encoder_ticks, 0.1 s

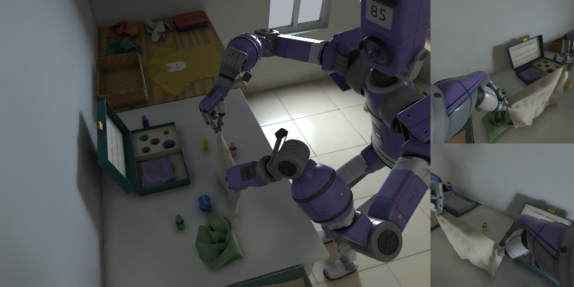R joints 114 51 -68 105 77 -68 51, 571 -121 242, -6 34 -94, 99 17 0, 0, tips 13 41 125, 17 51 126, 7 45 63, -10 43 56. L joints 89 34 -32 105 60 -91 42, 573 108 241, -6 -34 -94, -98 18 -1, 0, tips 11 -44 125, 20 -50 125, 6 -45 63, -10 -43 56. Torso joints 371. Base. Camera 750 624 971, -15 -68 -72, -96 27 -5
3341,2634,1271,3244,2920,1280,2623,0,13,41,125,17,51,126,7,45,63,-10,43,56,3065,2438,1688,3240,2726,1015,2521,0,11,-44,125,20,-50,125,6,-45,63,-10,-43,56,371,0,0,2048

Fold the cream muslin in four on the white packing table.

3324,2649,1269,3276,2908,1286,2640,0,17,58,118,20,35,119,7,44,64,-10,43,56,3042,2449,1689,3269,2725,1014,2533,0,17,-58,120,19,-36,120,6,-44,63,-10,-43,55,370,0,0,2048
